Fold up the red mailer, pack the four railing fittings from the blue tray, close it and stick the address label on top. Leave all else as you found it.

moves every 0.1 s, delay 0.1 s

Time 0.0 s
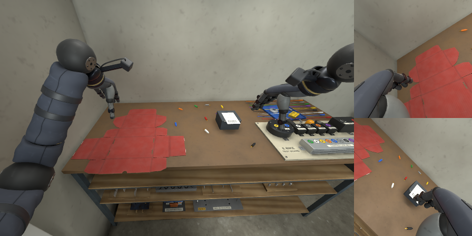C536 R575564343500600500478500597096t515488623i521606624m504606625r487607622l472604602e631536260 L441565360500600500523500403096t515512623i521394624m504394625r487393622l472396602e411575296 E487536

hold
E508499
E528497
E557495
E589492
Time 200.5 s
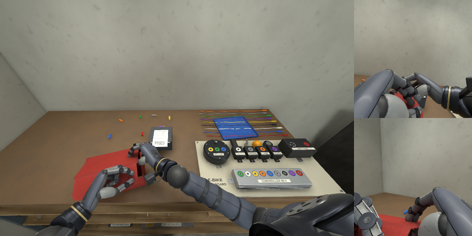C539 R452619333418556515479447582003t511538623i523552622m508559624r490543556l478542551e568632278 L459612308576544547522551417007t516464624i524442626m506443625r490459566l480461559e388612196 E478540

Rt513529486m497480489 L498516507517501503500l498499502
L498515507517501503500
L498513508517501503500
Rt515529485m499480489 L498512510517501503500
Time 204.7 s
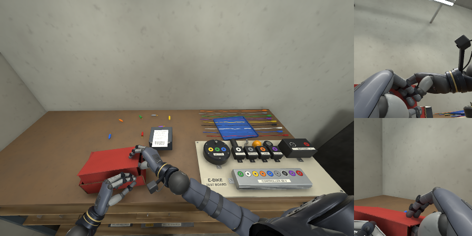C539 R454624332417553519480442579012t513539622i523561624m507571625r490541558l479540553e569633271 L456628312576524561510588454007t516464624i524442626m506443625r490459566l476461559e395620202 E478540

R520501504t502497501i500502501m499497499e520493502
R529498507t503497500i500502500m500497499r499501500l500501500e528490503 L501495498499500500500l500500501
R535493509500501499500i500502501m500498500r499500502l500500502e533487505 L502487493496500499500
R531490507502504497500t500491502i500504501m500498501r500499508l501498507e526490501 L502479492491501498500l501500500
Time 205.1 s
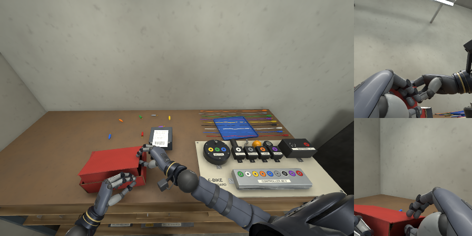C540 R465623334418554519480442579016t515535623i524564624m506568625r490542558l478541552e580629272 L457626311576525560510587452007t516464624i524442626m506443625r490459566l476461560e394618200 E478540

R520491503503508494500 L501472494486501497500l502500499
R510492501505511491500t500494501m500499500l500499504 L492471501484500496500
R505492500506513489500r500500502l500500502 L479477510483500496500l502500500
R504493500506514488500 L468483518484500497500
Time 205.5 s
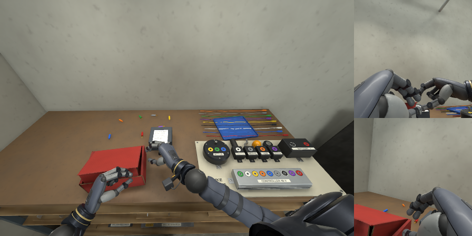C539 R472619336429561534485439578025t515527625i523567625m506567625r490540565l479539559e579630268 L453615311578534553514573433007t516464624i524442626m506443625r490459566l478461559e384610200 E478540

R503493500506514488500t500499500 L461486524484500497500
R503493500506514489500 L461490524484500497500
R503493500506514489500 L465494519484500497500
R503494499506513488500e474506491 L475503510485500497500
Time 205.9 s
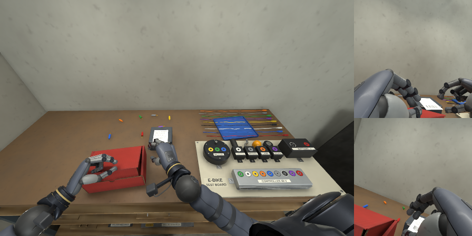C540 R474616336449568553490434575026t515526625i523567625m506567625r490540566l479539559e568635261 L438611320580542543516554418007t516464624i524442626m506443625r490459566l479461560e371592209 E478540

R503493499506513488500e480504503 L488512500486500497500
R503495500506514488500e484502514 L498519493487500498500
R503497500506514489500e486500520 L502522492490500498500
R501506500506514489500e489499521 L503522493492500499500
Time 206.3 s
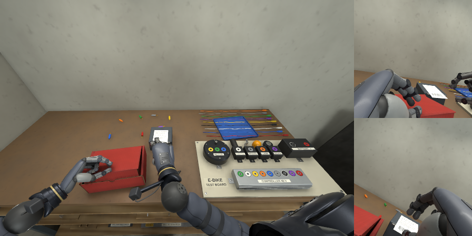C540 R476614336474570567493429570026t515526625i523567625m506567625r490540566l479539559e560636266 L434618318581546535518537409006t516464624i524442626m506443625r490459566l479461560e367585211 E478540

R499519500506513488500e488500510 L502521495494500499500
R498520500505510491500e490501499 L501520497495500499500
R499511499502505496500 L501520497495500499500
L501515498496500499500
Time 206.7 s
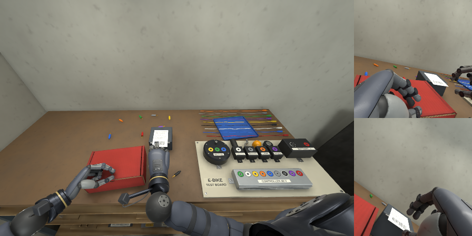C539 R477621337493567574494426566026t515526625i524567625m506568625r490540566l479539559e556636268 L435627317582548531518530406007t516464624i524442626m506443625r490459566l479461560e368586212 E478540

R501501500500500500500
L501508499
Ll499500499
hold
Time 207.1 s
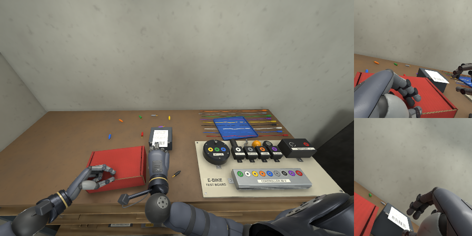C539 R477621337493567574494425566026t515526625i524567625m506568625r490540566l479539559e556636268 L435627317581550531517530406007t516464624i524442626m506443625r490459566l480461560e367585213 E478540

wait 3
R500499501
R500499500
hold
R500500500
Ll498501500
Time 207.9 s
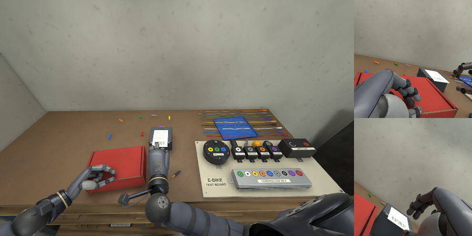C539 R477620336493567574494425566026t515526625i524567625m506568625r490540566l479539559e556636268 L435627317581550531517530406007t516464624i524442626m506443626r490459566l480460560e367585213 E478540

hold
R500507509 L500498500t499509500i500491499m500490499
R500519523 L499481501499501499500t499514501i500486500m500483499
R500525531 L496471504501505503500i500488500m500486499l499501499
R500522530 L492476507502509507500t500507500m500494500l501500500
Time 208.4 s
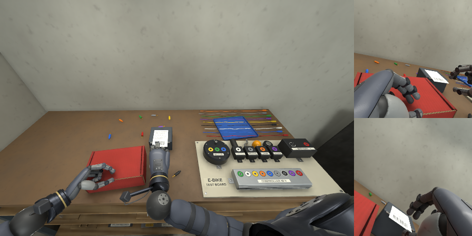C539 R477625342493567574494426567026t515526625i523567625m506568625r490540566l479539559e558635271 L435622317581550529516529406028t515473624i524432625m506430625r490459566l478461560e365578214 E478540

R500514526 L489486508502511510500m500500501e492467518
R500507522 L487491508502512511500
R499503519 L487494508502513512500
R499503518e500496513 L486494509503513513500
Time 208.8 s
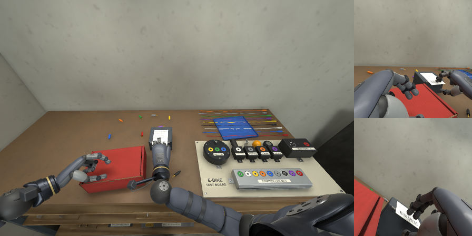C540 R477631353493567574494426566026t515526625i523567625m506568625r490540566l479539559e557634275 L430617319577561518496533406034t515478624i524429625m506428625r490459566l479461560e363565223 E478540

R500502515t500506500i500495500m500495500 L487494509503513513500
L488495509503513513500
Ri500494500m500495500 L488495508502514513500
Rt500505500i500494500m500495500 L487494508502513513500
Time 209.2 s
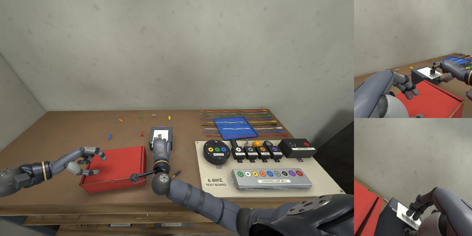C540 R477632358493567574494426567017t515531625i524563626m506563625r490540566l479539559e557633278 L424616323566575507471534411034t515478624i524429625m506428625r490459566l479461560e363557231 E478540

Rt500505500i500494500m500495500 L487494508503513512500
Rt500505500i500494500m500495500 L488495508503513512500
Rt500505500m500495500 L488495508503513513500
Rt500506499i500499499m500500499 L488495508503513513500
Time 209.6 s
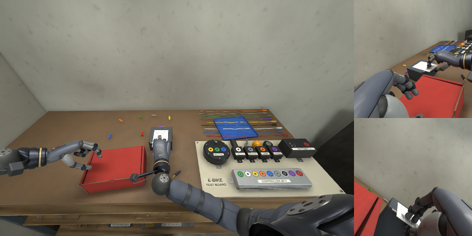C539 R477631358493567574494425566008t515535625i524557626m506559626r490540566l479539559e557633278 L417614326551586498448530420035t515478624i524429625m506428625r490459566l479461560e365551238 E478540

R500501501t500506498i499496498m500497498 L488495508502513513500
Rt501508497i499494498m499495497r500500498l500500499 L489495508502513513500
Ri499493498l500500498 L489495508503513513500
Rr500500497 L489496508503513512500
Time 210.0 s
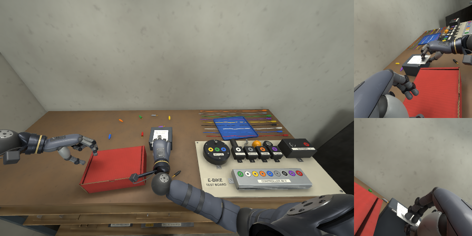C539 R477631358493566574494425566004t515538624i524557626m506558625r490540565l479539559e557633279 L412612329533594494429521433035t515478624i524429625m506428626r490459566l479461560e368546245 E478540

Rm500495498l500501498 L488496508503513512500
Ri498493498r500501498 L488496508503513513500
Rt501506498m500495498l500501498 L489496508502513513500
Rt500508498m500494498r500501498 L489496508502513513500
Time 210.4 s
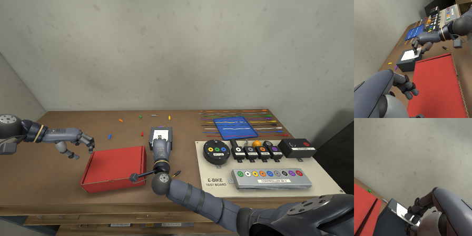C539 R477631358493566575494425566003t515539624i524556626m506557625r490541562l478540557e557633279 L406610332514599494414509449035t515478624i524429625m506428626r490459566l479461560e372543252 E478540

Rt501509497i498492497l501500498 L488496507503513513500
Rm500493498r500500498 L488496507503513513500
Rt501510497i498491497m499493497 L491496506502510510500
Rt501510496i498490496m499492496r499500498l500501499
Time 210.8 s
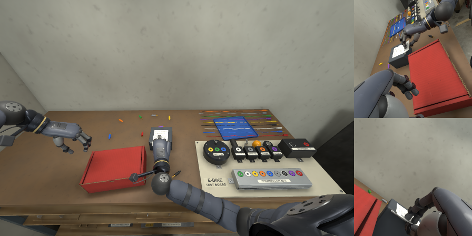C539 R477631358493566575494425566001t515540623i523556626m506557625r490541560l479540554e557633279 L400608336494600497406493467035t515478624i524429625m506428626r490459566l479461560e375539257 E478540

Rt501511496r499501498l500501499 L499500501500501501500
Ri498489496m500491496l500501499
Rt502512496l500500499
Rt502513495i498488495m500490495r500501499l500500499
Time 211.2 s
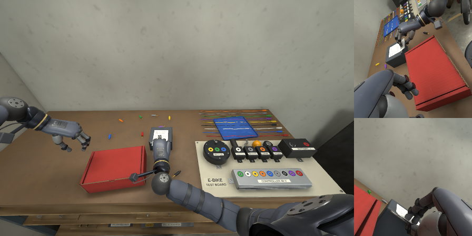C539 R477631358492566575494425566000t515541623i523555626m506557625r490542558l478541553e557633279 L399608336492600497405491469035t515478624i524429625m506428626r490459566l479461560e375539257 E478540

Rt501514495i498487495r500501498l500500499
L501501500
hold
hold
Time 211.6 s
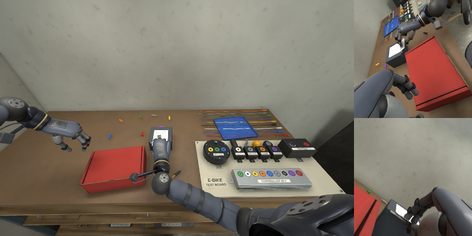C539 R477630358492566575494425566000t516542623i525555626m507556625r490543557l478541552e557633279 L400608336492600497405491469035t515478624i524429625m506428626r490459566l479461560e375539257 E478540

hold
R500498498i496487494r500500499l500501499
R500490495
R500478492
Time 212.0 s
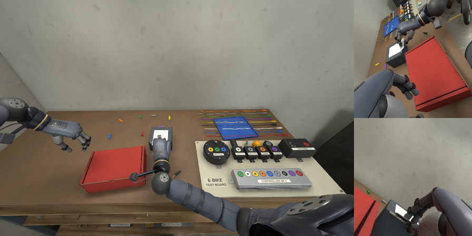C540 R477629358493566574494425566000t515542623i524554625m507554624r490543556l478542551e557633278 L400609336492600497405491469035t515478624i524429625m506428626r490459566l479461560e375539257 E478540

R500466488t501514494
R500456488t502514494i498491496m499494497e491498510
R499451490e490493524
R494455490501499500500e487491528
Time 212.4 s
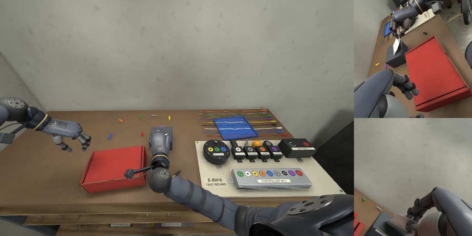C539 R477611353493567574494425566000t515542623i524552624m507553624r490543556l478542551e553632284 L399608336492600497405491469035t515478624i524429625m506428626r490459566l479461560e375539257 E478540

R486464488502499500500e483490527
R472481482504498500500e476494514
R460495477506498501500e471499500 L500499499
R454505474507498501500e468501492
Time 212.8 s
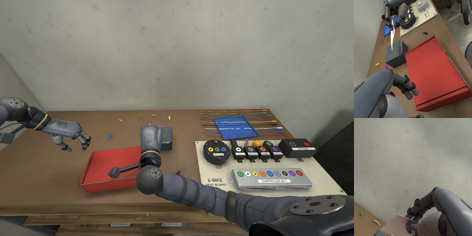C540 R466602346490562578493422562000t515542623i524552624m506553624r490543556l478542551e544630289 L399608336492600497405491469035t515478624i524429625m506428626r490459566l479461560e375539257 E478540

R452507474508497501500e468500490
R452507474508497501500e468499490
R452507473508497502500e468493498
R452507473507497502500e467486511
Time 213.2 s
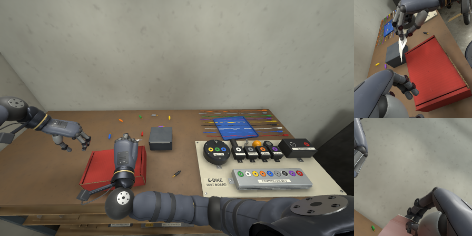C540 R445604335487553584492415552000t515542623i524552624m506553624r490543556l478542551e529629287 L400608336492600497405491469035t515478624i524429625m506428626r490459566l479461560e375539257 E478540

R456507476507497501500e467481518
R473504486e479487512
R491501496501499500500e493495504
hold
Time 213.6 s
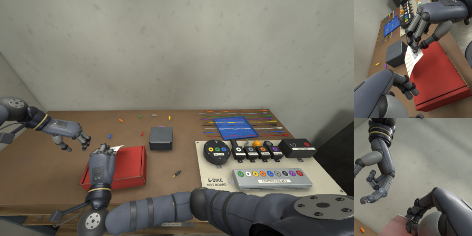C540 R432606328484547587491411546000t515542623i524552624m506553624r490543556l478542551e520623291 L400608336492600497405491469035t515478624i524429625m506428626r490459566l479461560e376539257 E478540

R502500500
hold
hold
hold
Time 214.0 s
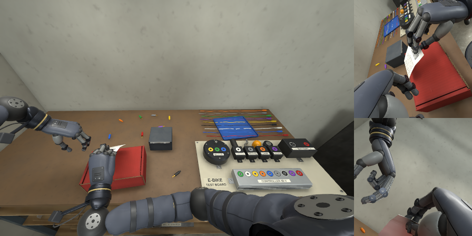C540 R432606328484547587491412546000t515542623i524552624m506553624r490543556l478542551e520623291 L400608336492600497405491469035t515478624i524429625m506428626r490459566l479461560e375539257 E478540

hold
R501500499
hold
hold
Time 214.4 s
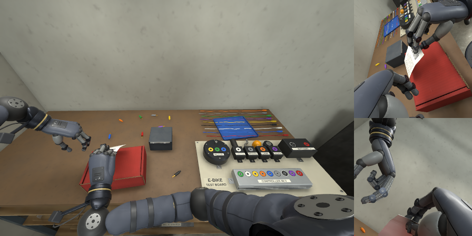C540 R432606328484547587491412546000t515542623i524552624m506553624r490543556l478542551e520623291 L400608336492600497405491469035t515478624i524429625m506428626r490459566l479461560e375539257 E478540

hold
R500512499500497500500e506497511
R500524497500494500500e511494519
R502527496500495500500e510494516
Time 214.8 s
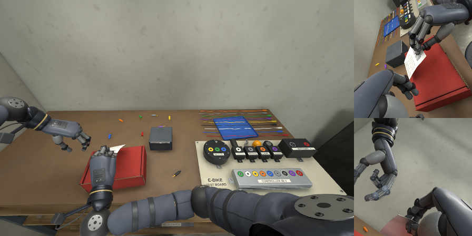C539 R432611328480546586489411545000t515542623i524552624m506553624r490543556l478542551e523622295 L400608336492600497405491469035t515478624i524429625m506428626r490459566l479461560e375539257 E478540

R502524493499497500500t503514494e506499505
R502522491e504504496
R502521490e503506492
R502521491e502505492
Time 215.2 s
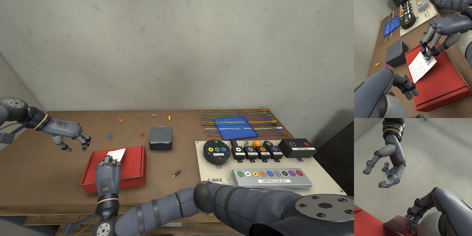C539 R433621324478547585488412546000t515542623i524552624m506553624r490543556l478542551e525623295 L400608336492600497405491469035t515478624i524429625m506428626r490459566l479461560e375539257 E478540

R501518494t502511495i498493497m499496498
R500510497500500500500t501504498i499498499m500499499
R500502499499500500500t500499500i500501500m500501500
R500497501493500498500t500498500i500502500m500502500
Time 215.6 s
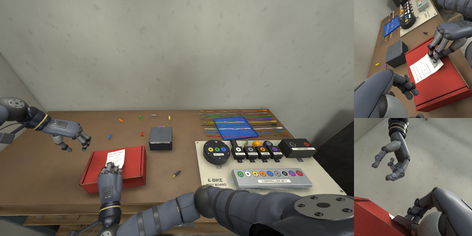C540 R433626322478547585488412546000t515541623i524552624m506554623r490543556l478542551e525624293 L400608336492600497405491469035t515478624i524429625m506428626r490459566l479461560e375539257 E478540

R500495503486500496500t500497500i500503500m500503500e498496506
R500494503483500496500t500496500i500505500m500505500e495492511
R499495502483500496500t500486501i501513501m500511501r500498504l501498503e493490513
R499496502483500495500t500484501i500512501m500511501r500499504l501497504e492489513
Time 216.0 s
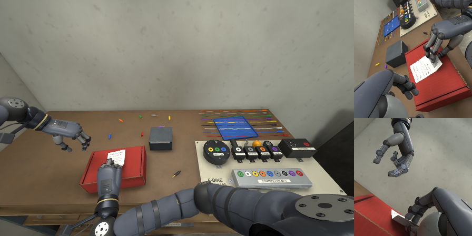C540 R433625323481566572484425564009t515535623i524559624m506560624r490542557l478542552e523621297 L400608336492600497405491469035t515478624i524429625m506428626r490459566l479461560e375539257 E478540

R499497502482500495500t501484501i500509501m500508501r500498507l500499503e492488513
R499497502482500495500t501489501l501498503e492487513
R499498502483500495500m500501501r500500504l501498503e492487513
R499499502483500495500r500500502e492487513
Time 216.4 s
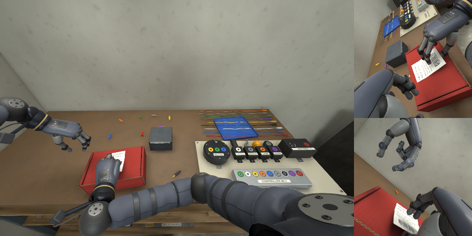C540 R433624324486584553479446581030t516522624i524568625m506568625r490540564l479538556e520616303 L400608336492600497405491469035t515478624i524429625m506428626r490459566l479461560e375539257 E478540

R499500502482500495500r500500502l500500502e493487512
R499500501482500495500t500497500e494487511
R500501500483500496500r500500501e494487511
R500501499483500496500t499500500r500500501l500501501e495487511
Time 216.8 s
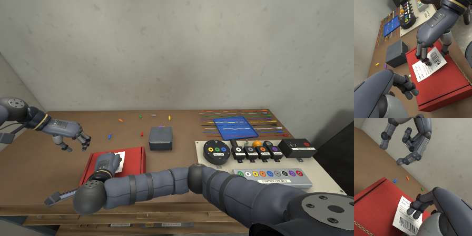C540 R433625323492595529476470592033t515520624i524568625m506568625r490540565l478538558e517610307 L400608336492600497405491469035t515478624i524429625m506428626r490459566l479461560e375539257 E478540

R500501499484500496500t500504500e495487510
R501499496490500497500t500505500e497490508
R502498494t500505500e498493506
R502498492499500500500e499495504
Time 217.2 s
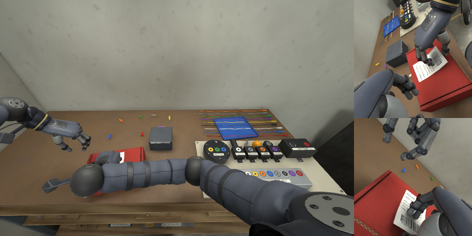C540 R433625321496599514475486596029t515524624i524568625m506568625r490540566l478539559e516606311 L400608336492600497405491469035t515478624i524429625m506428626r490459566l479461560e375539257 E478540

R502498491e499496503
Re499497502
hold
hold
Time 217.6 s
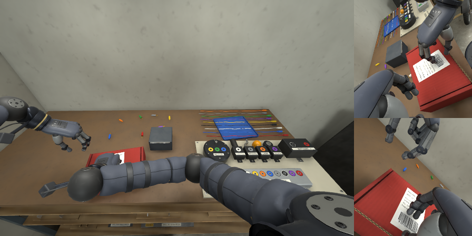C540 R434625319496599513475486596027t515525624i524568625m506568625r490540566l478539559e515605312 L400608336492600497405491469035t515478624i524429625m506428626r490459566l479461560e375539257 E478540

R518496498505501501500e513498509
R536493498510502502500e526500514 L504501499
R543493503510502502500e533502514 L520508495500499501500
R540497509507501502500e535503512 L538516491499497502500
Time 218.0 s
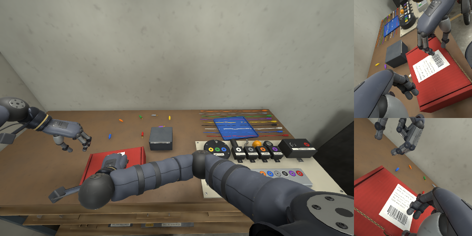C540 R445623319494597524477475594027t515525624i524568625m506568625r490540566l478539559e524605316 L403610335491600497406491468035t515478624i524429625m506428626r490459566l479461560e375539257 E478540

R534502514e535502510 L546521489499496502500
R527507517e532501508 L546522490500496501500
R516512512 L541525492500496501500
R505515504 L533526494e509499513
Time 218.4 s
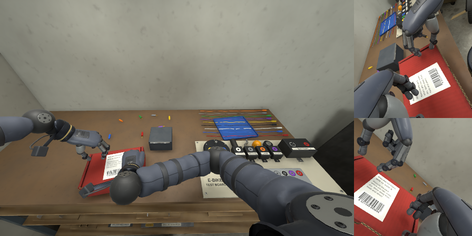C540 R457625325493596527478473594027t515525624i524568625m506568625r490540566l478539559e537606319 L422619331489599496408488463035t515478624i524429625m506428626r490459566l479461560e377537259 E478540

R500511500 L519523497500499500500
L507519498
L501514496
Rt501496501 L501508492e495506495
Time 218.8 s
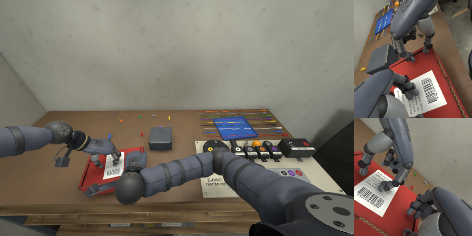C539 R457627325493596526478473594024t514528623i524568625m506568625r490540566l478539559e538606320 L427627330489599496408488462033t515478624i523430625m506430625r490459566l479461560e379539263 E478540

Rt501495502 L502508485e493506492
L503508482e493502490
Rt501494502 L503507481i501496501e495499492
Rt501493501 L504507482i502496501m500497501e494502491
